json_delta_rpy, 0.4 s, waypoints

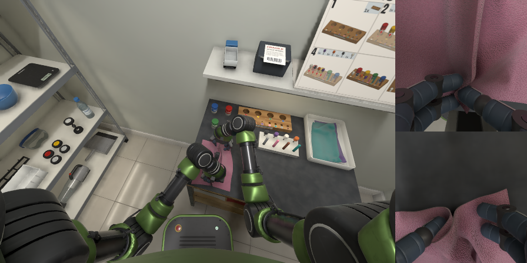R 507 -122 17, 0 -1 -100, -30 -95 1, 32, tips 0 -23 144, 12 24 146, -12 27 146. L 324 -64 31, 2 5 -100, -30 -95 -5, 0, tips 0 5 141, 12 -7 144, -12 -7 144. Base. Head 0 57. Camera 101 -1 787, 54 0 -84, 0 -100 0

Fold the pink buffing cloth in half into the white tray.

{"right": {"position": {"x": -0.1, "y": 0.2, "z": 9.1}, "rotation": {"roll": -0.1, "pitch": 0.2, "yaw": -0.1}, "grip": 0.51, "thumb": {"thumb_x": 0.0, "thumb_y": -19.0, "thumb_z": 1.0}, "index": {"index_x": 0.0, "index_y": 16.6, "index_z": 0.2}, "middle": {"middle_x": 0.0, "middle_y": 13.5, "middle_z": 0.2}}, "left": {"position": {"x": 0.2, "y": 0.1, "z": 0.0}, "thumb": {"thumb_x": 0.0, "thumb_y": -15.5, "thumb_z": -8.8}, "index": {"index_x": 0.0, "index_y": 13.5, "index_z": -6.5}, "middle": {"middle_x": 0.0, "middle_y": 13.4, "middle_z": -6.2}}, "base": {"forward": 0.0, "left": 0.2, "turn_left": 0.0}}
